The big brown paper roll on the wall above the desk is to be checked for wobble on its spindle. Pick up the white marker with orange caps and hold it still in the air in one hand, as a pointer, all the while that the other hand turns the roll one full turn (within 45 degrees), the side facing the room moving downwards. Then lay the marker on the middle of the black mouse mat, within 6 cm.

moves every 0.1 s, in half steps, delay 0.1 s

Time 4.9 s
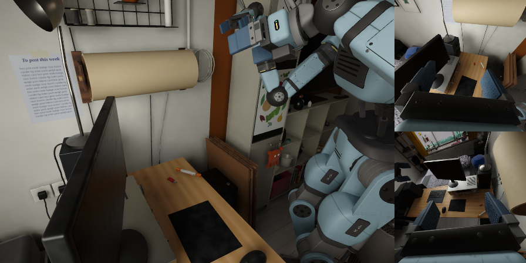C526 R533500501433537435436515575094e597574505 L525513381427541554567527569094e607542282

hold
R500506500 L500506500
R500518500e500518500 L500518500e500518500
R500534500e498534501 L500534500e500536500
R498546501e502546499 L500546500e502546501
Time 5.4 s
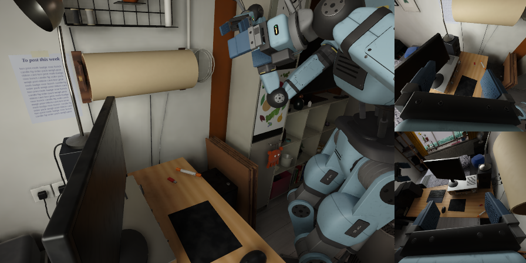C526 R534503501433537435436515575094e598576505 L526516381427541554567527569094e607544282

R498548501e506546498 L498550501e504546501
R500544500e504544499 L500546500e502542501
R502540499e500540500 L502540499e500540500
R502534499e494536502 L500532500e495534497
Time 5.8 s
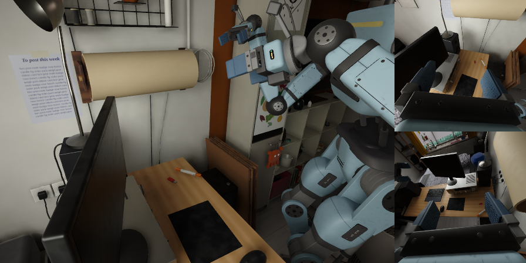C526 R533514501433537435436515575094e599586505 L525527381427541554567527569094e608554282

R500518500e490522501 L500518500e491520497
hold
L500498500
hold
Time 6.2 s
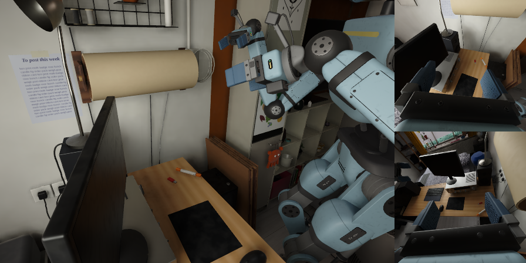C526 R533517501433537435436515575094e597591505 L525530381427542554567527569094e607559282

hold
R480502502506502500460e499500532 L493512512499498498460
R459504504513502502460e495496560 L485526527498498494460
R440508508520502502460e487488560 L476538545500496492460
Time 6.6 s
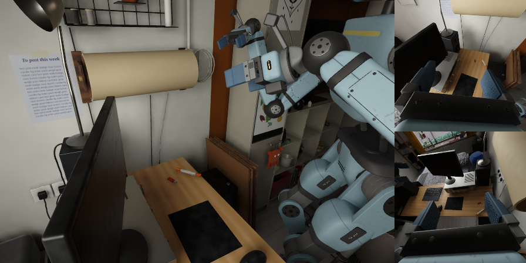C526 R530517501432539437436512576094e597591508 L525532382427542554567526570084e606558282

R423508508524504503460e479476548 L471550557499494490462e438540546
R414508507530504503460 L467560564498494488500e433564568
R412510506534504502460 L465566571498494486500
R418512506536502502460 L466568575498494486500
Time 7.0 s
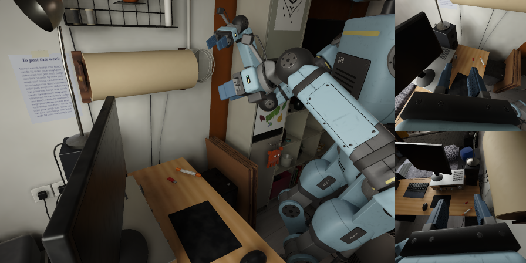C526 R513519502430549448438495578054e593586520 L518543395429549550566521572035e593566291

R425510506538500501460 L468570574498494486500
R431510506537498499500 L469570572498494486500
R437510504537498499460 L469570570498494486500
R442508503535498498480 L469572570500492485500
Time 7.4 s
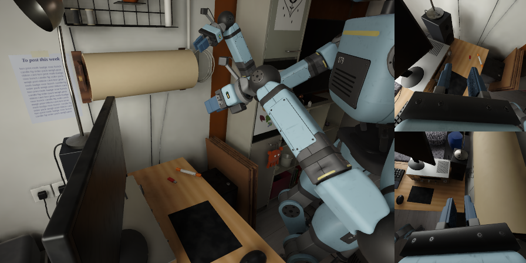C526 R497522503431562463437473573009e586576528 L510559412432557546564516575035e582580310

R446508502535496498500 L468574568500492485500
R451506502537494497500 L470576567498494486500
R455506503536494495500e478450523 L472576567497494484500
R459504504536494495500 L474576566497492484500
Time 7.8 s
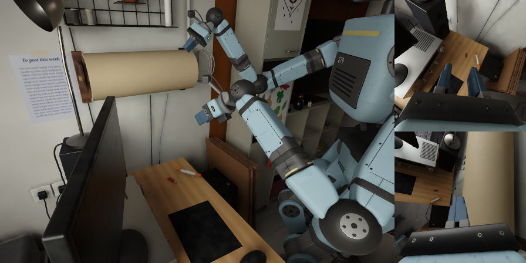C526 R485523504433572480434456561000e580566532 L503576428437566542561509578035e576589327

R462504505536494495500 L474578566498492486500
R466502504534492494500 L473580564498492486500
R468502503534492494500 L475580562498492486500
R470500505534492494500 L477582561499492484500
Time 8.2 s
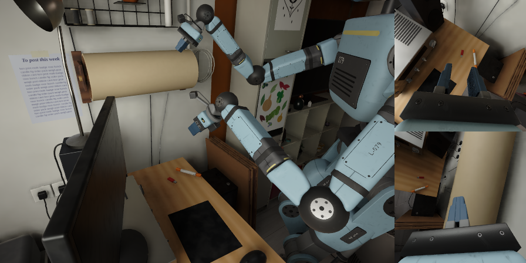C526 R477524505437578496429445544000e576556535 L497594442443573537557504582035e573594344

R472498504535492492500 L477582561499492484500
R474498504534490490500 L479584561497494484500e482500560
R476498503533490490500 L480586558497494484500e471486548
R476496505533490492500 L479586554498492486500e463476544
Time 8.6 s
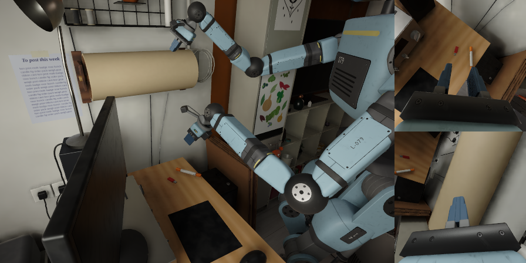C526 R471524506442581513423441523000e572545535 L493612456451581532553499585035e571596359

R479494506533490490500 L481588554499492484500e462472547
R483492507532492488500 L483588553499492484500e469476557
R483492507532492488500 L482590551499492484500e473478564
R485490505532490488500 L484590551499492484500e478478573
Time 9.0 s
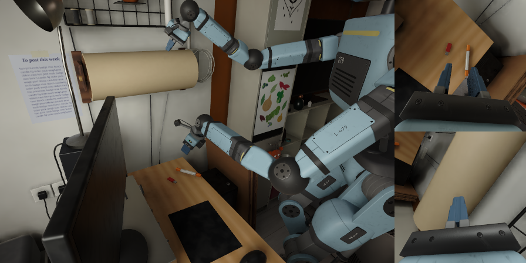C526 R466523507447579530417444502000e569536533 L488632469459587528547494588035e563591371

R487490504532490488500 L485590548497490484500e490482584
R489488505530492489500 L488582543498492486500e497482587
R491490505526492490500 L492572536500494487500e492476578
R492492502519494492500 L493554525499494490500e494476564
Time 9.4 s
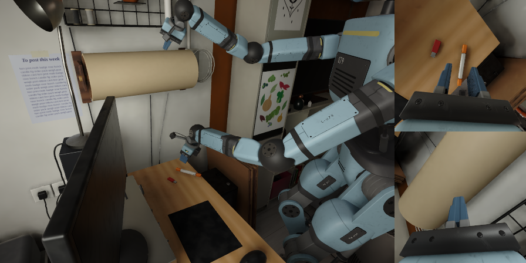C526 R463520509452575545413453484000e567528530 L485651479468591524541490591035e560587389

R496494501511496495500 L494536516500496494500e500484550
R498496501505498496500 L498518509e504494526
R500500500502500499500
hold
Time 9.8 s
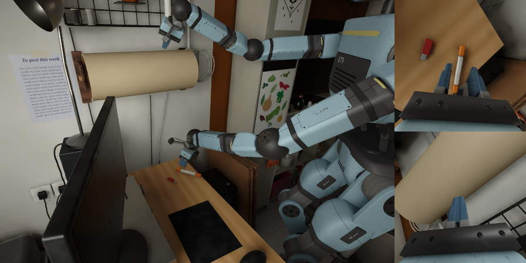C526 R462520509453573550412458478000e566524528 L485658483471593524539489591035e560583400

L499500498
hold
hold
L511520501499500498500
L521542502
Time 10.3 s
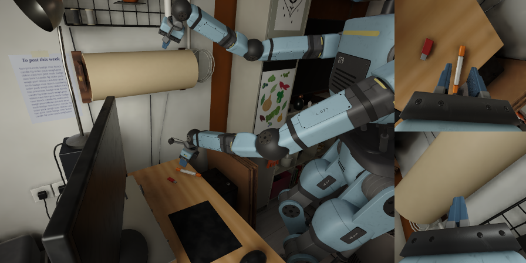C526 R462520509453573550412458478000e566524528 L485658483471593524539489591035e560583400

L521554502
L515554500
L509544502
L504530499
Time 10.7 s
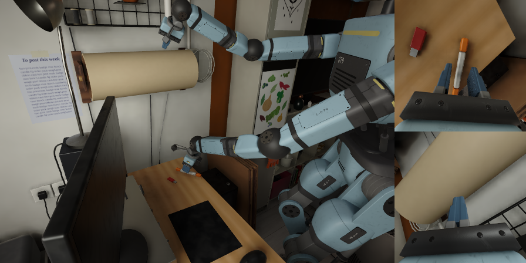C526 R462520509453573550412458478000e566524528 L489669483472593524539489592035e564585405

L502514499
hold
hold
hold
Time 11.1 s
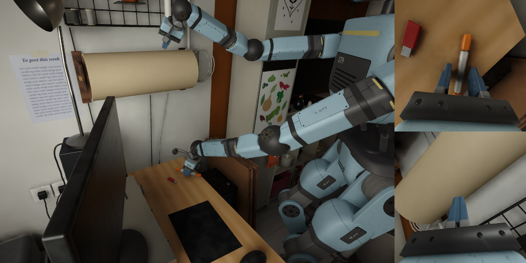C526 R462520509453573550412458478000e566524528 L489673483472593524539489592035e565584408

L500500500498500501465
hold
hold
hold
hold
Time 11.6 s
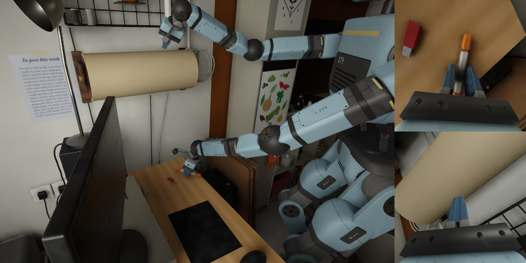C526 R462520509453573550412458478000e566524528 L489673483471593523539489592014e565584408

hold
L500494500
L499480498
L496462493
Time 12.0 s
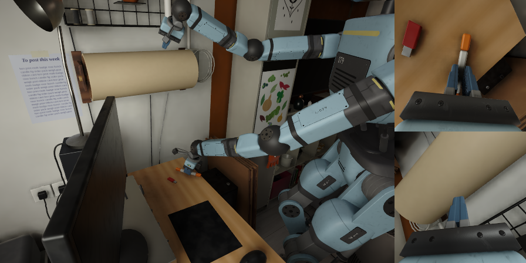C526 R462520509453573550412458478000e566524528 L489672483471593523539489592013e565584408

L490444488
L485426486
L477412480
L472406475
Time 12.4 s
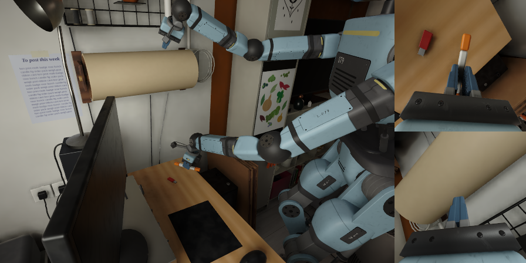C526 R462520509453573550412458478000e566524528 L487660481471593523539490592013e561585397

L467406472498504501500
L462406470495510504500e471476461
L459408468495512506500
L457412467495512506500
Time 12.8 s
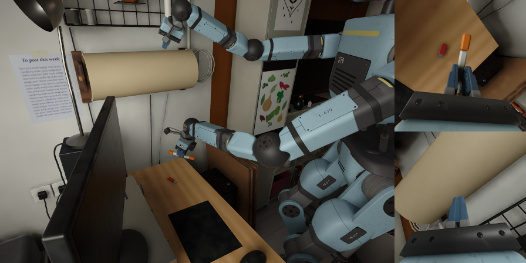C526 R462520509453573550412458478000e566524528 L480639474471593522542492590013e554580386

L454414466493512506500
L450414467493512506500
L451412469495512504500
L448414467495510504500
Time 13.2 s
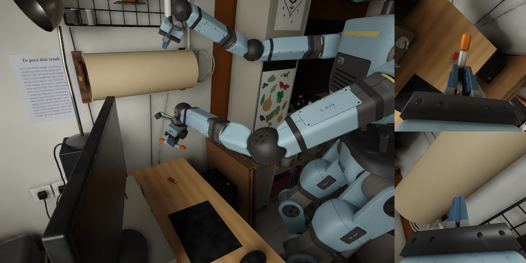C526 R462520509453573550412458478000e566524528 L470619467468592521551498586013e547572379

L449416469493510506500
L447416470493512506500
L446414472493512506500
R497500505 L447414476495512506500
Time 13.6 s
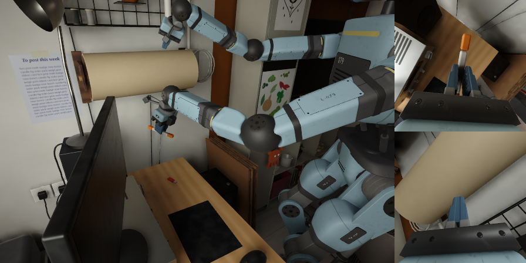C526 R462520509453573550412458478000e566524528 L459600460467592520558503581013e541561377

R493502512 L446414479495512506500
R487506520 L445414483493512506500
R485510527 L447412489493512506500
R484514530 L451414496493510506500
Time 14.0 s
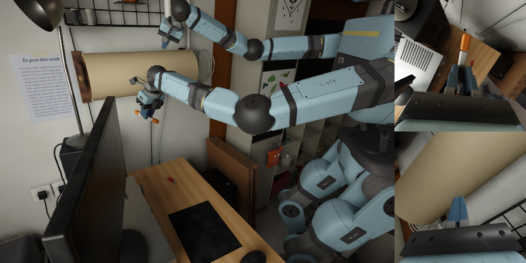C526 R461520511453573550412458479000e566524528 L446581455465592519565509575013e536548379

R485520527 L454420501495510506500
R487522520 L463432509495508506500
R490524516 L472446512497506503500
R493520511 L481460514497506503500
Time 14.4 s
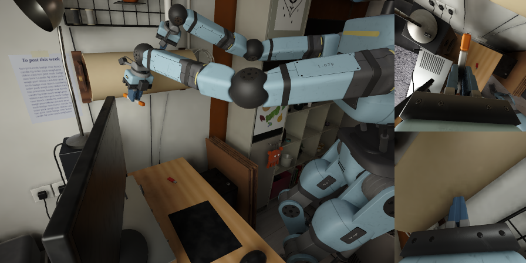C526 R457524517453573550412458479000e567525529 L436564455463591518570515570013e533534387

R498516507502500499500 L489472512
R499512502 L493484506
hold
R496510507 L497502503500502500500
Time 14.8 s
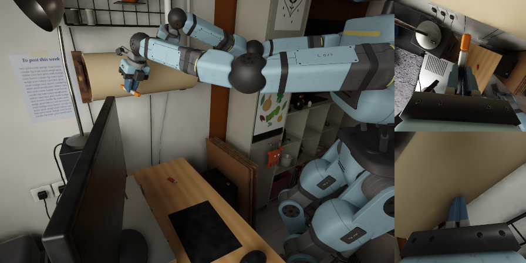C526 R457527518453572550412458478000e567526529 L434557457462591518572517568013e533527393

hold
hold
R503518497505500503500
R512528484512500507500
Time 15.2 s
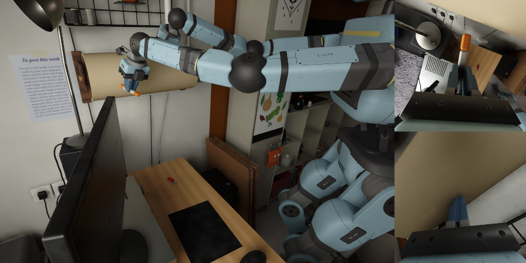C526 R457527518453573550412458478000e567526529 L434557457462591519572517567013e533527394

R518544470520500511500e508542514 L499502502
R521556466527500513500e511546516
R521570466529500514500
R519578471529500514500
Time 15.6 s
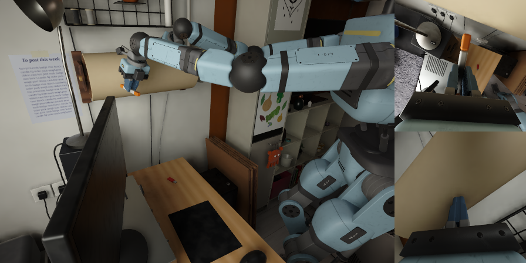C526 R461533511447560559416454471000e568534532 L434556457462591519572517567013e533527394

R513584481530500516500
R507586489530500516500
R499592502530500516500e513540502
R494592514528500517500
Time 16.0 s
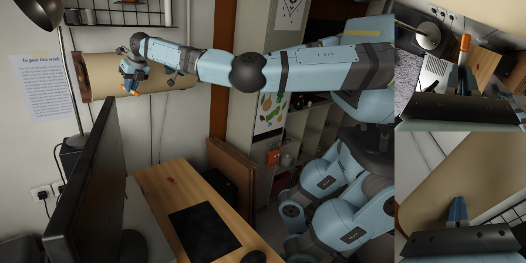C526 R466548504441538571422452460000e571545532 L434557457462591518572517567013e533527394

R485586527527500515500
R481576535525500513500
R479554535518500511500
R484536530512500507500
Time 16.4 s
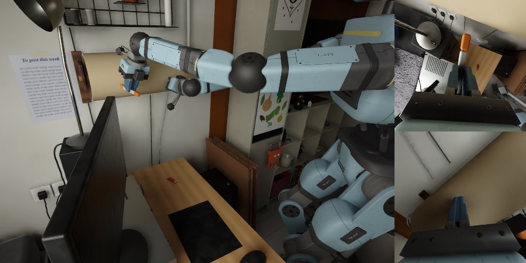C526 R465566506437514576428452449000e573553530 L434557457462591518572517567013e533527393

R495522510
R507510489498500499500
R521484466488500493500e499494502
R527452457480502489500e496482507
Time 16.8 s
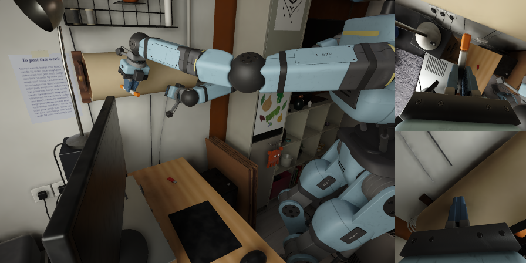C526 R463572507436509577429453447000e574555529 L433557458462591518572517567013e533527394

R521424465475502485500e490470509
R513410480472500483500
R503402495470500484500
R494402508470502484500
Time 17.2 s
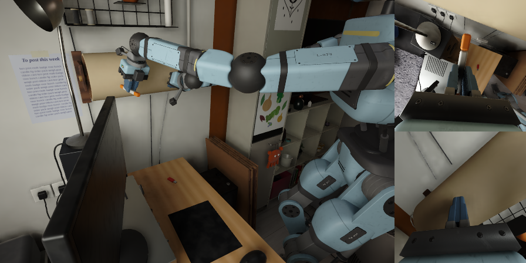C526 R468557500439529574424452456000e572550531 L433557458462591518572517567013e533527394

R485408521470502482500e485446500
R479412534470500482500e484438503
R472420546470500482500
R469430555470502484500
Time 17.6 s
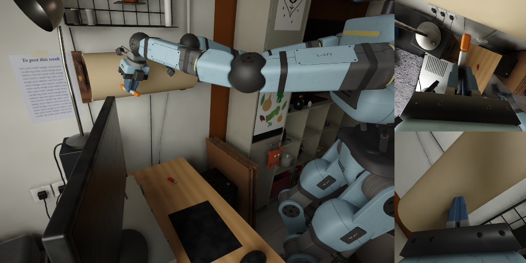C526 R465536504445553564418454468000e569538531 L433557458462591518572517567013e533527394

R467452556473502485500
R468476553478500488500
R475502537488500493500
R489518518498500499500
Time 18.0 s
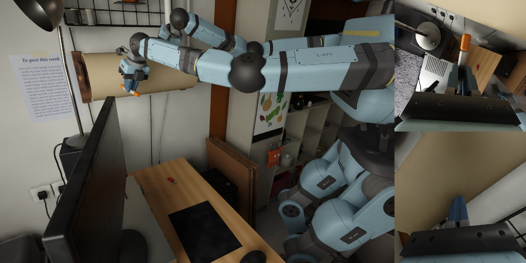C526 R458526516453572551412458478000e567526529 L434557458462591518572517567013e533527394

R503522495506500505500
R511530482512500507500
R519546471520500511500
R521558466527500513500
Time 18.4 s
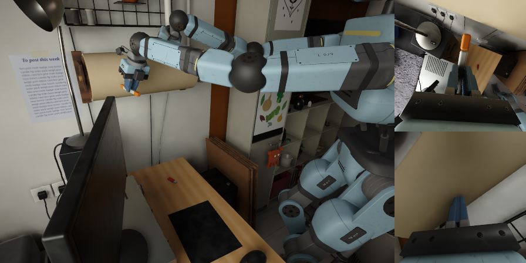C526 R458528516451569553413457477000e567529530 L434557457462591518572517567013e533527394

R521568466530500516500e512554513
R518574470532500517500e514548512
R515586479530500516500
R507592489530498516500
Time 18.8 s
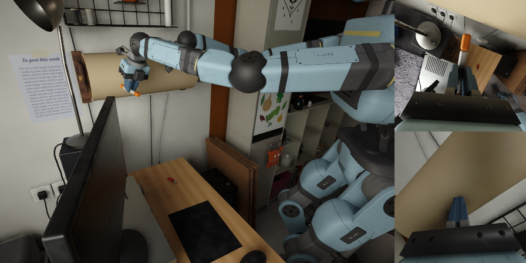C526 R464539506444549566419452466000e570540532 L434557457462591518572517567013e533527394

R499594504530498516500
R492596515528500517500
R483590528527500515500
R479580535525500513500e510522497
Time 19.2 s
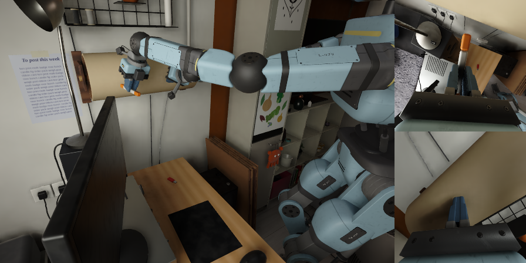C526 R466557503438525575425451455000e573550531 L434556457462591519572517567013e533527393

R478556538518500511500
R481536533512498507500
R488512522
R493498512502500501500
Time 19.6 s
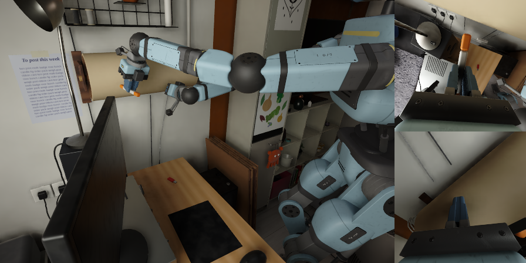C526 R463571508437509577429453447000e574555529 L433557458462591518572517567013e533527394

hold
hold
R502502499
R509504487498500499500
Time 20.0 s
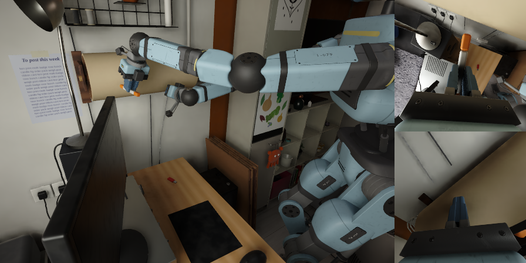C526 R463571508437508577429453447000e574555529 L433557458462591518572517567013e533527394

R519486467488500493500
R527454457480500489500
R523424464475500487500e491474511
R515410479473500485500e486462510
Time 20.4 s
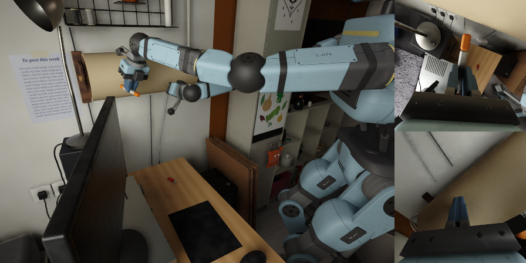C526 R466567503437517576427452451000e574554529 L433557458462591518572517567013e533527394

R503402495470500484500e485456507
R494404508470500482500e484452501
R485408521470502482500e485448498
R478412532470502484500e485442498
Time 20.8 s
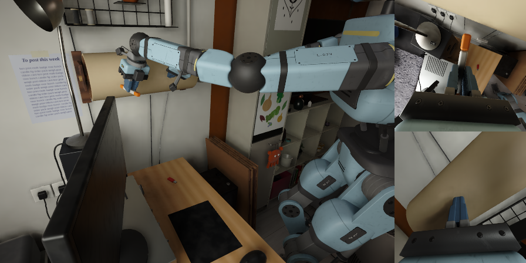C526 R467546501441542569421452462000e571545531 L433557458462591518572517567013e533527394

R471418544470500484500
R469428555470500482500
R467452558475500485500
R468478553480500489500
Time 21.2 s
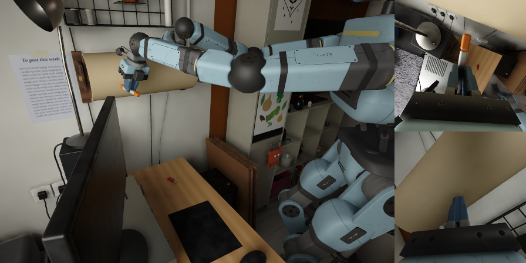C526 R462528510449564557414456474000e568532530 L433557458462591518572517567013e533527393

R477502536488500493500
R488518516
R503522495505500503500
R511528482512500507500
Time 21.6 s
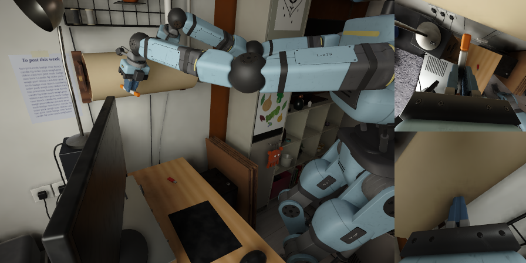C526 R457527518453573550412458478000e567526529 L434557458462591518572517567013e533527394

R518544470520500511500
R521556465525500515500
R521568465530500516500e514556511
R518578470530500516500e514550511
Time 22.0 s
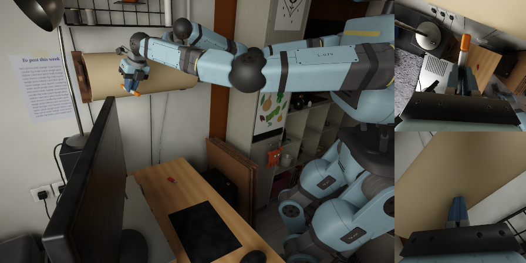C526 R461533511447561559416454472000e568535531 L434557458462591518572517567013e533527394

R513586480530500516500
R507590489530500516500
R499592502530500516500
R491594513530498516500
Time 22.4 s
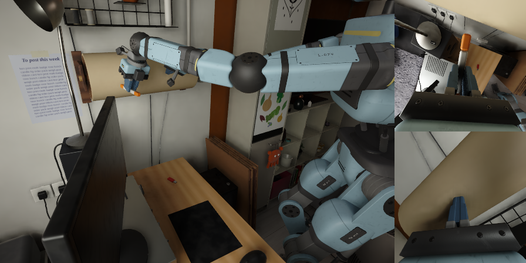C526 R466548504441538571422452461000e571546531 L434557457462591518572517567013e533527394

R485588525527498515500e510532499
R481580533525498513500e508522498
R479558535520500511500
R482536530512500507500
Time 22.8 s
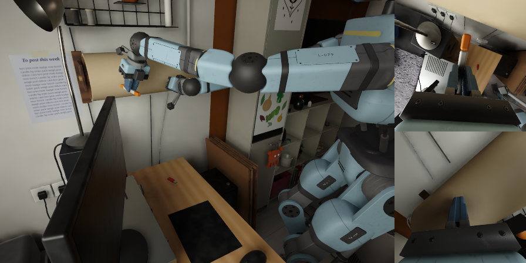C526 R465566506437514576428452450000e574553530 L434557457462591518572517567013e533527393

R487512519506500505500
R493500511
hold
hold
